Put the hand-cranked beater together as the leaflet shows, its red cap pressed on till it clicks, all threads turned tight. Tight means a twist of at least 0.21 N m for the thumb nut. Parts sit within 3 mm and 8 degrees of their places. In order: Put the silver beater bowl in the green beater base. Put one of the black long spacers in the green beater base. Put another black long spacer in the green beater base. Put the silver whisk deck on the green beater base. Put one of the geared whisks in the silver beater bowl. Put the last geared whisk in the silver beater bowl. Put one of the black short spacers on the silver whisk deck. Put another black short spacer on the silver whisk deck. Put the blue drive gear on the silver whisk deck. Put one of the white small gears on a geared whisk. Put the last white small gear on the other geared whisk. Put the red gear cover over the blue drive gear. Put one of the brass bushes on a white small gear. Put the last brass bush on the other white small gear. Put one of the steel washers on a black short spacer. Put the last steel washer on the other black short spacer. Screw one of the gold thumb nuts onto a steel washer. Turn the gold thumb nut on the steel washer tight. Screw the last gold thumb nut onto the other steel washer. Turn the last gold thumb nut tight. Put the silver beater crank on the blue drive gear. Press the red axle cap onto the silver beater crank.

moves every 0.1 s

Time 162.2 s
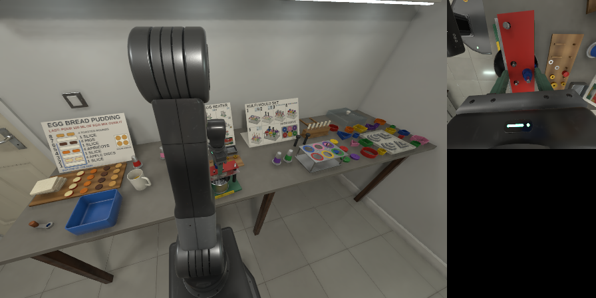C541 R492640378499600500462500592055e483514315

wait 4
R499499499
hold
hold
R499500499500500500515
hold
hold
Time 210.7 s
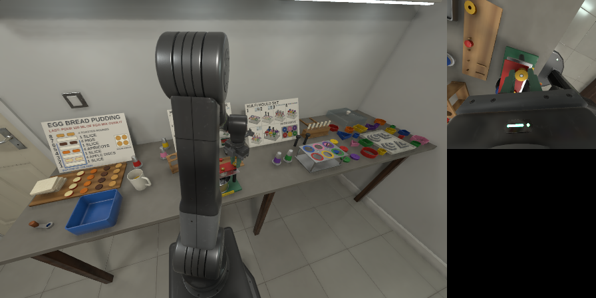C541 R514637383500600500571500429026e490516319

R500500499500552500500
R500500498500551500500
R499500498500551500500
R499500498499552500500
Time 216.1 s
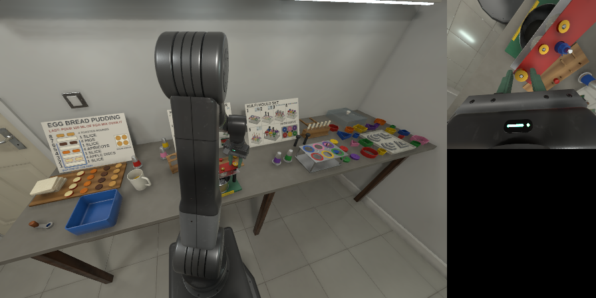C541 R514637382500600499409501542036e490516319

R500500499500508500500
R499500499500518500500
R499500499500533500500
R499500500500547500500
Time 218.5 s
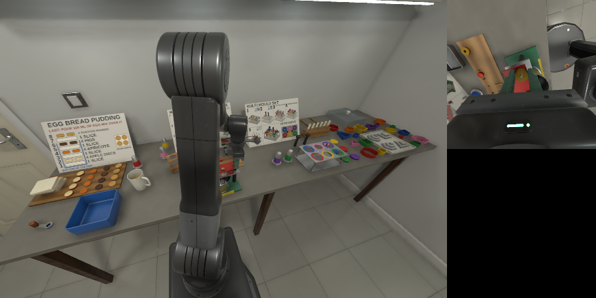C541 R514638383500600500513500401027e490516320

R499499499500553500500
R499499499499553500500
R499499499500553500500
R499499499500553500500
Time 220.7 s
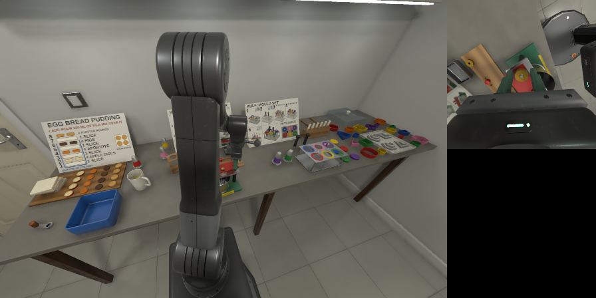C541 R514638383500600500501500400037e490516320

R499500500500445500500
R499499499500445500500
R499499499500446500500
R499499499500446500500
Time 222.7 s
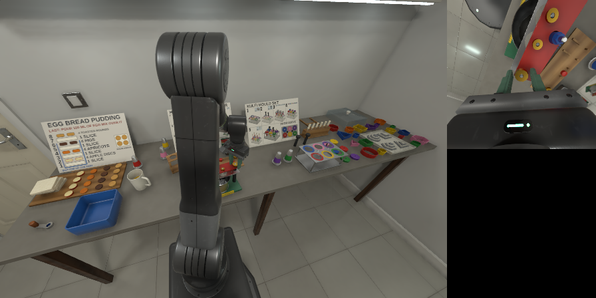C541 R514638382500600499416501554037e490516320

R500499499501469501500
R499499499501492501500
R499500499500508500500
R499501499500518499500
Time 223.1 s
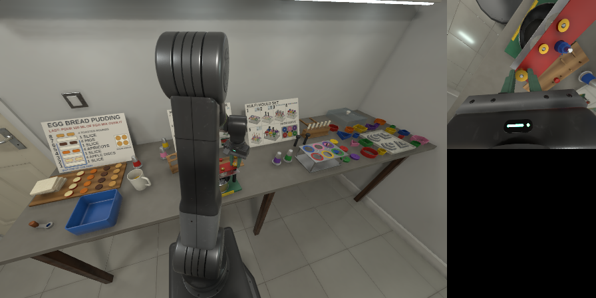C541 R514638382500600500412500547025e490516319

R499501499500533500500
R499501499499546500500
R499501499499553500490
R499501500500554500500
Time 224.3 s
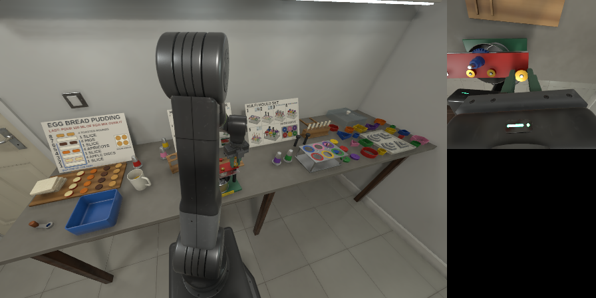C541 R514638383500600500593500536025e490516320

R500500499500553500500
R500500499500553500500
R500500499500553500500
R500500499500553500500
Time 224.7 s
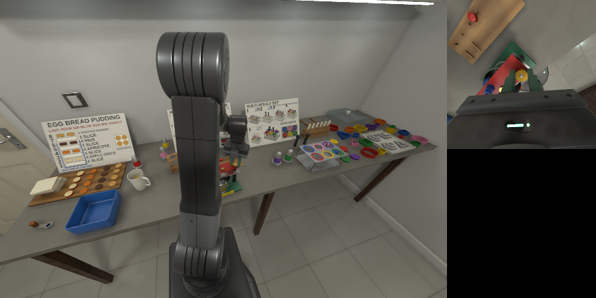C541 R514638383500600500591500458025e490516320

R500500499500553500500
R500500499499553500500
R500500499499553500500
R500500498500553500500
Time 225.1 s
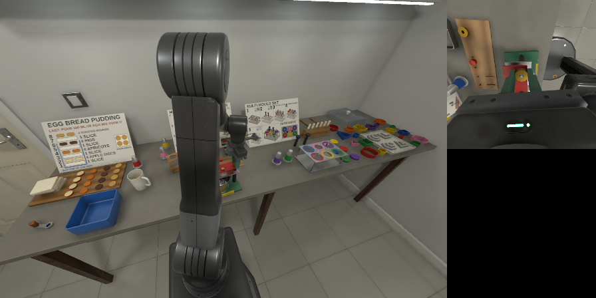C541 R514638383500600500533500406025e490516320

R500500498500553500500
R499500498500553500500
R499500499500553500500
R499500499500553500500
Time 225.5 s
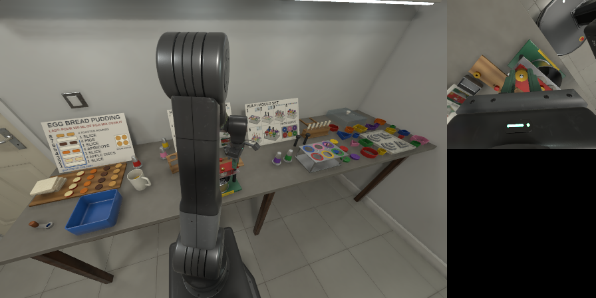C541 R514638383500600500455500411025e490516320

R499500499499553500500
R499500499499553500500
R499500499500553500500
R499500499500550500511
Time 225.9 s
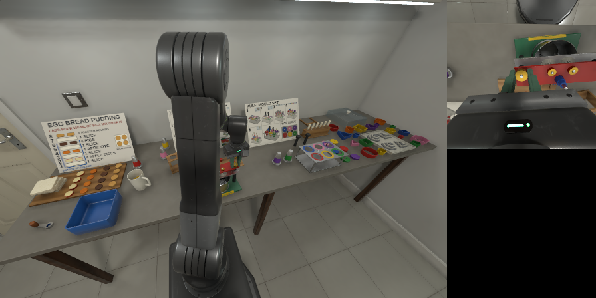C541 R514638382500600500405500470025e490516320

R499500499500532500500
R499500499500512500500
hold
hold
R500499499500500500500
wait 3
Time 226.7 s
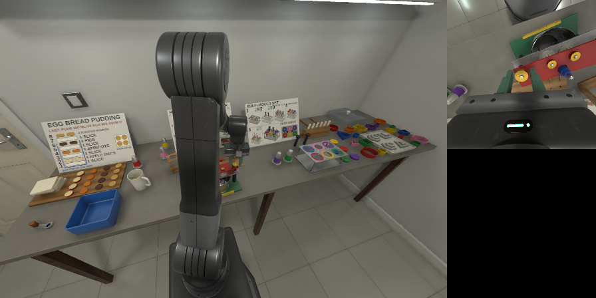C541 R514638382500600500401500489036e490516319

R500500500500477500500
R500500500500454500500
R500499500500446500500
R500499499500446500500
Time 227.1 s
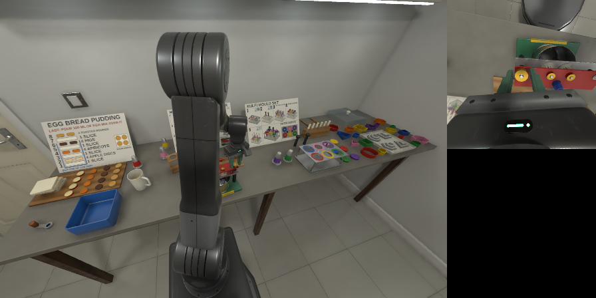C541 R514638382500600500421500439036e490516320

R500500499500446500500
R500500500500448500500
R500499500500460500500
R500499499500474500500
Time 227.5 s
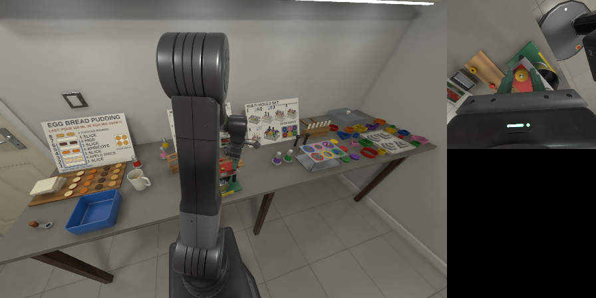C541 R514638383500600499481500402036e490516320

R499500499500481500500
R499500500500482500500
R500499500500482500500
R500499499500482500500
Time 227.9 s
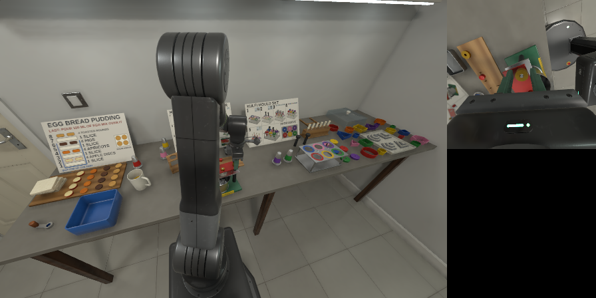C541 R514638383500600499510499401036e490516320

R500500499500482500500
R499500499500482500500
R499499500500483501500
R499499500500483501500
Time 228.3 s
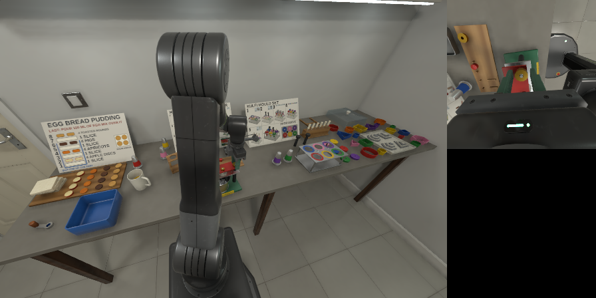C541 R514638383500600499537500407036e490516320

R500500499500482500500
R500500499500479500500
R499499500500467500500
R499499500500453500500
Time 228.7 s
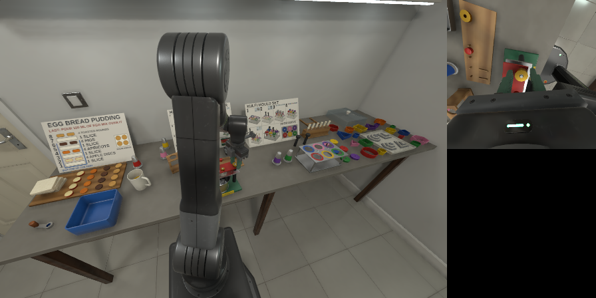C541 R514638383500600499568500427036e490516320

R499500499500447500500
R499500499500446500500
R499499499500445500500
R499499499500448500500
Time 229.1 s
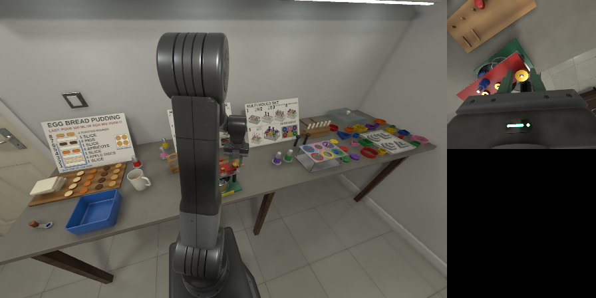C541 R514638383500600499600500499036e490516320

R500500499500461501500
R500500500500474501500
R500499500500481500500
R499499499501482500500
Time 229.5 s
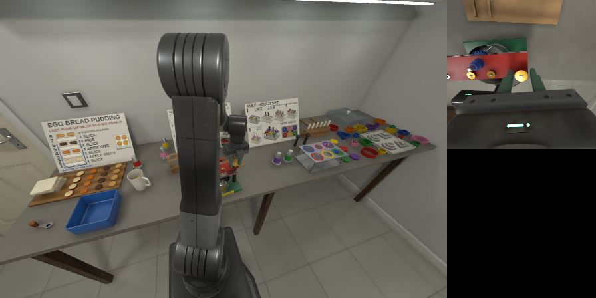C541 R514638383500600499590501544036e490516320

R499500499501482500500
R499500499500480500500
R499499499500467500500
R499499499500456500500
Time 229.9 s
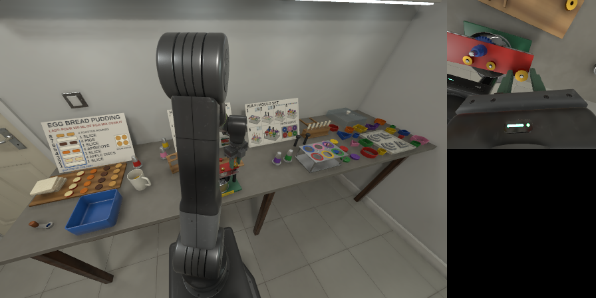C541 R514638383500600500574500567036e490516320

R500500499500462500500
R500500499500474500500
R500499499500481500500
R499499499500482500500
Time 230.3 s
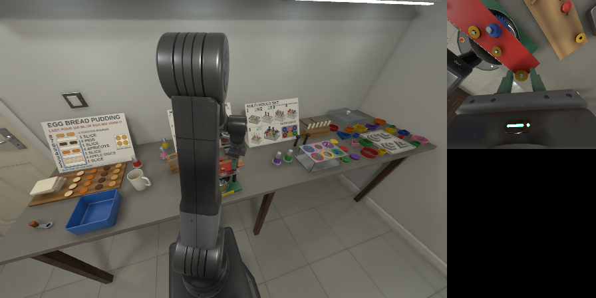C541 R514638383500600499532501595036e490516320

R499500499500482500500
R500500499500480500500
R500499499501467500500
R500499499501456500500
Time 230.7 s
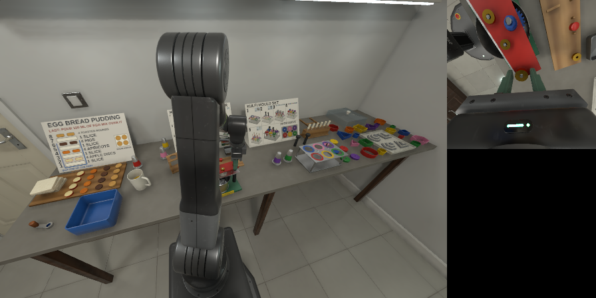C541 R514638383500600500492500600036e490516320

R499500499500462500500
R499500499500474500500
R500499499500481500500
R500499499500482500500
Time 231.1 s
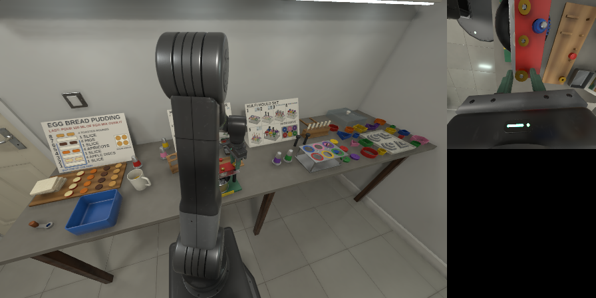C541 R514638382500600500452500587036e490516320

R500500499500482500500
R500500499500480500500
R500499499500467500500
R500499499500457500481
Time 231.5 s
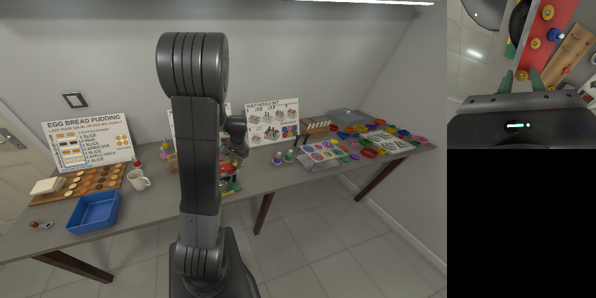C541 R514638382500600499421501561036e490516320

R500499499500470500500
hold
hold
hold
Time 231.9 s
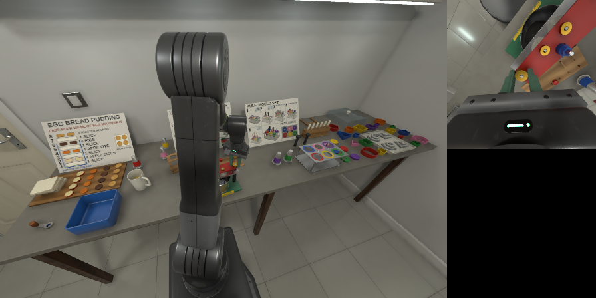C541 R514638382500600499408500539026e490516320

R500500499500501500500
R499500499500503500500
R499500499500509500500
R499501499500518500500
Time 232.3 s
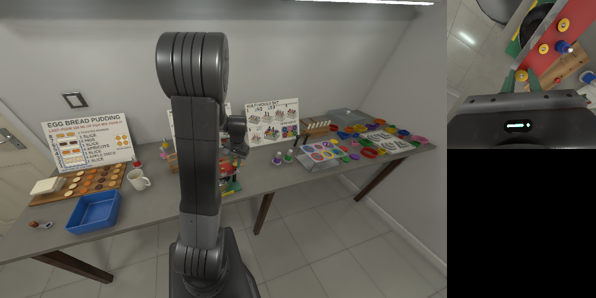C541 R514638382500600499412500547026e490516320

R499501499500533500500
R499501500500546500500
R499501500500552500500
R500501500500554500500
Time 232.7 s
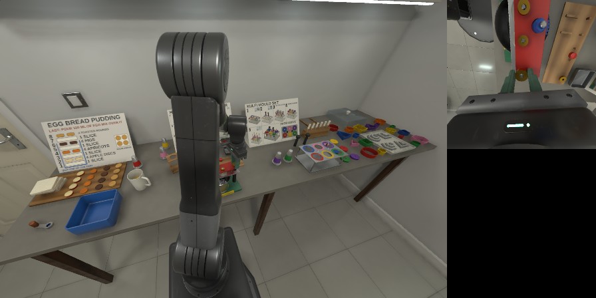C541 R514638383500600500462500592026e490516320

R500501500500554499500
R500501500500553499500
R500501500500553500500
R500501500500551500500
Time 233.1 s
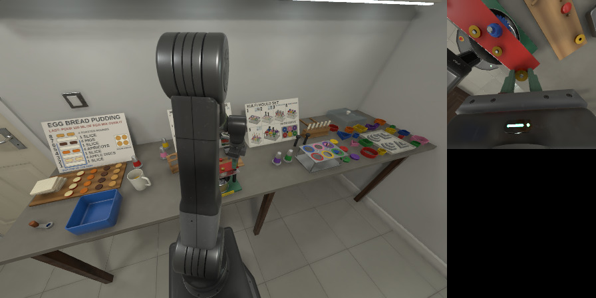C541 R514638383500600500539500592026e490516320

R500501499500539500500
R500501499500526500500
R500501499500519500500
R500501499500518500500
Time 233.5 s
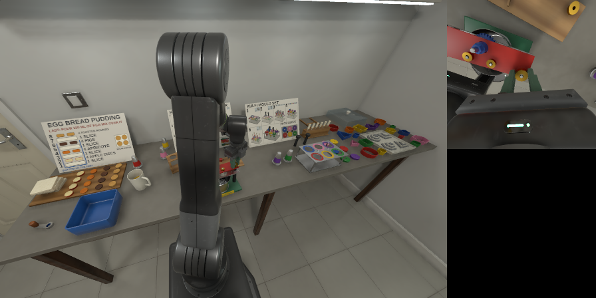C541 R514638383500600500571500570026e490516320

R500501499500518500500
R500501499500520500500
R500501499500533500500
R500501499500546500500
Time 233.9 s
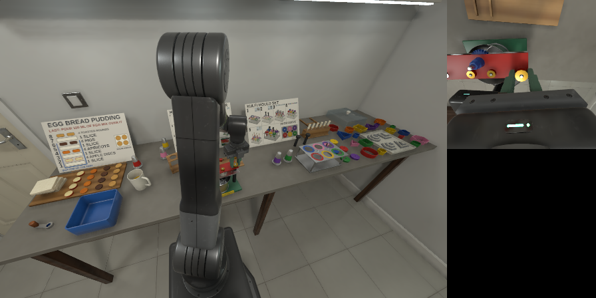C541 R514638383500600500594500535026e490516320

R500501499500552500500
R500500499500551500500
R500500499500539500500
R500500499499525500500
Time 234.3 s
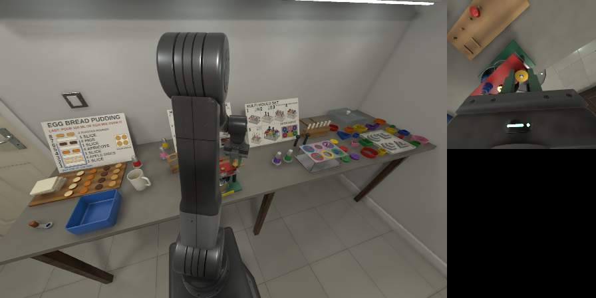C541 R514638383500600500596500471026e490516320

R500500499499519500500
R500500499500518500500
R500500499500517499500
R500500499500520499500
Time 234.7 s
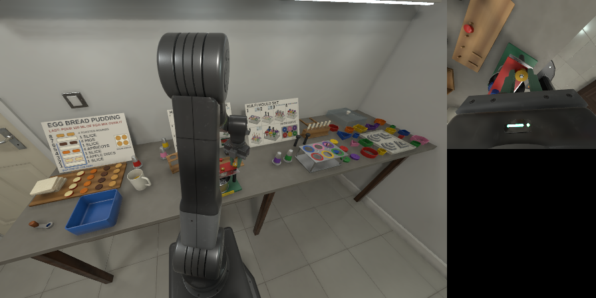C541 R514638383500600499584500446026e490516320

R500500499500532500500
R500500499500545500500
R500500498500552499500
R500500498500553499500
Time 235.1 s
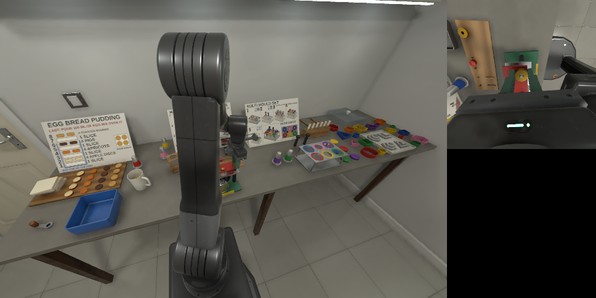C541 R514638383500600500532500405026e490516320

R499500498500553500500
R499500498500551500500
R499500499500538500500
R499500499500525500500
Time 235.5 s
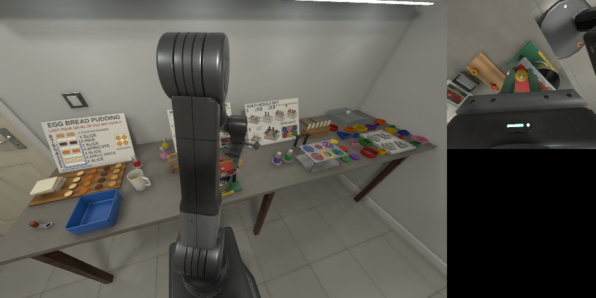C541 R514638383500600500472500404026e490516320

R499500499500519500500
R499500499500517500500
R499500499500517500500
R499500499500520500500
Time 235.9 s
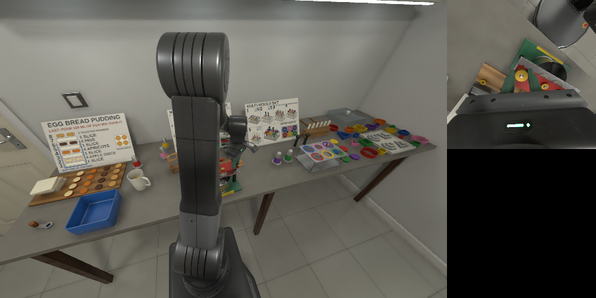C541 R514638382500600500443500418026e490516320

R499500499500532500500
R499500499500545500500
R499500499500552500500
R499500499500550500510
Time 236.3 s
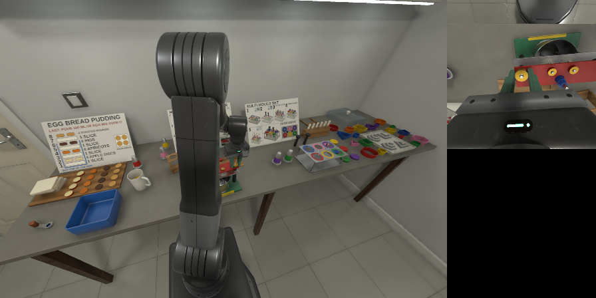C541 R514638382500600500404500471026e490516320

R499500499500532500500
R499500499500512500500
hold
hold
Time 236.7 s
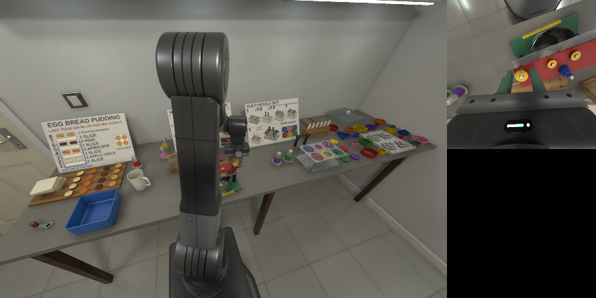C541 R514638382500600500401500490036e490516320

R500499500500500500500
R500499500
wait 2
R500500499500477500500
R500500499500454500500
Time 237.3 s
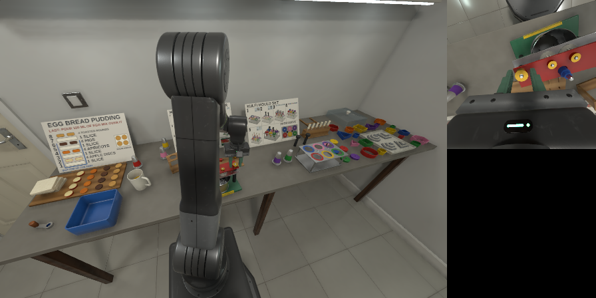C541 R514638382500600500401500486036e490516320

R500499499500446500500
R500499500500446500500
R500499500500446500500
R500500500500445500500
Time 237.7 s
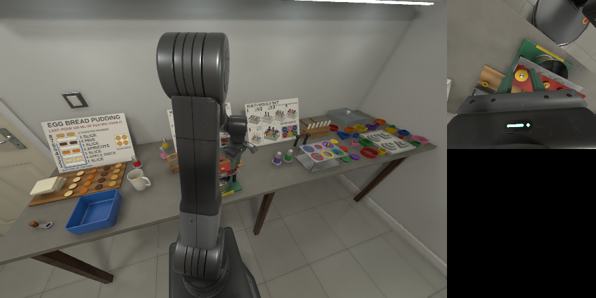C541 R514638383500600500442500419036e490516320

R500500500500445500500
R500500500500445500500
R499499500500446500500
R499499499500446501500
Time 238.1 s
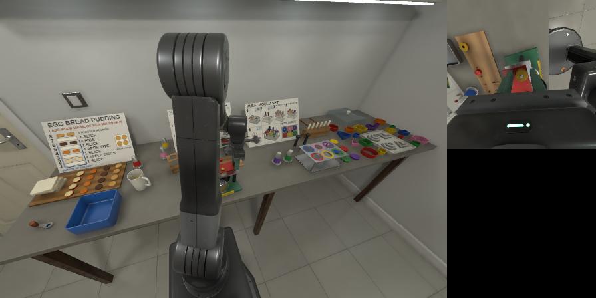C541 R514638383500600500521500402036e490516320

R499499499500445501500
R500500500500445500500
R499500500500445500500
R499500499500446500500
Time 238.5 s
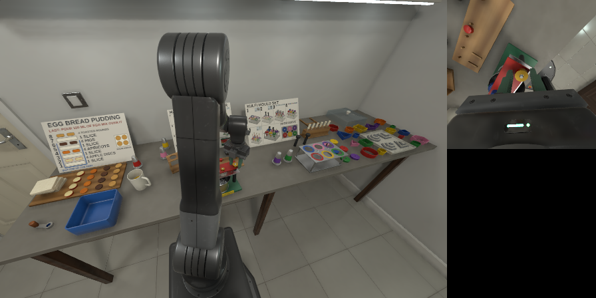C541 R514638383500600500591500458036e490516320

R499499499500446500500
R499499499500445500500
R499500499500445500500
R499500499500446500500
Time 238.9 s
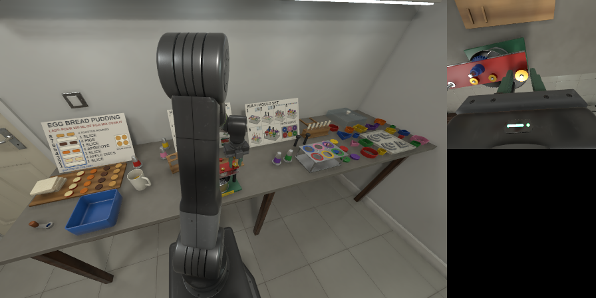C541 R514638383500600500596500529036e490516320

R499499499500446500500
R499499499500445500500
R500500499500445500500
R500500499500445500500
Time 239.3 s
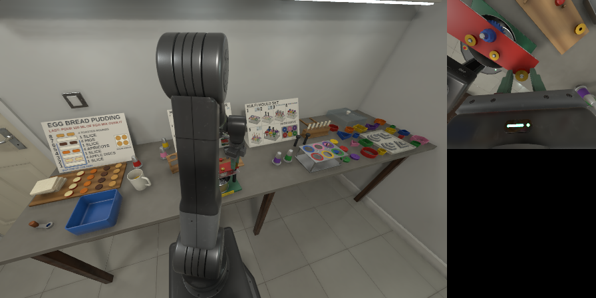C541 R514638383500600499534500594036e490516320

R500499499500446501500
R499499498500446501500
R500500498501445500500
R500500499501445500500
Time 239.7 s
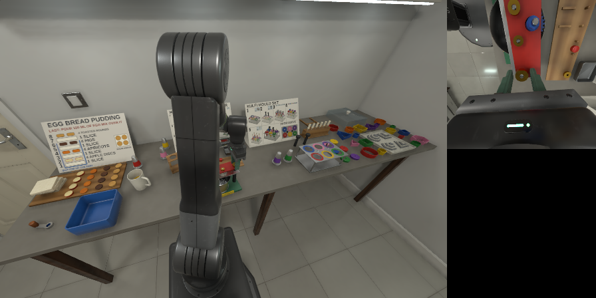C541 R514638382500600500454500589036e490516320

R500499499500446500500
R500499499500449500481
R500499499500469500500
hold
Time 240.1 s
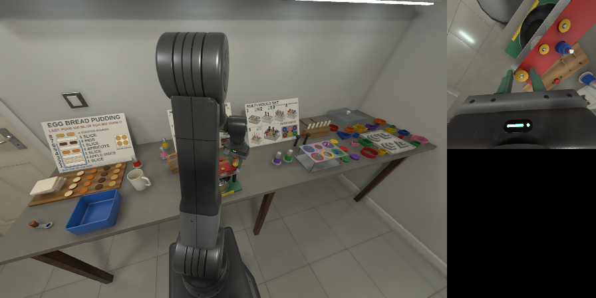C541 R514638382500600500409500541036e490516320

hold
hold
hold
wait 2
R499501499500509500500
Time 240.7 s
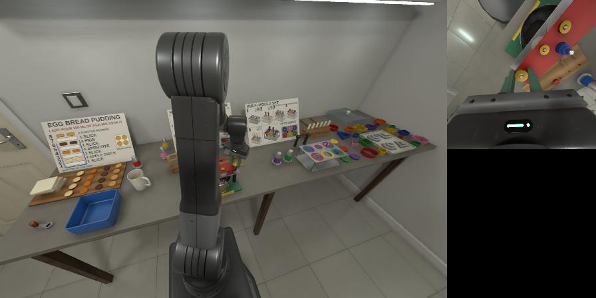C541 R514638382500600500408500540027e490516320

R499501499500519500500
R499501500500534500500
R499501500500547500500
R499501500500553500500
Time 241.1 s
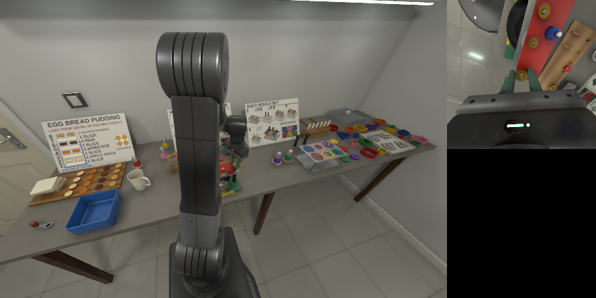C541 R514638383500600500437500578027e490516320

R500501500500554500500
R500501500500554500500
R500501500500554499500
R500501500500555499500
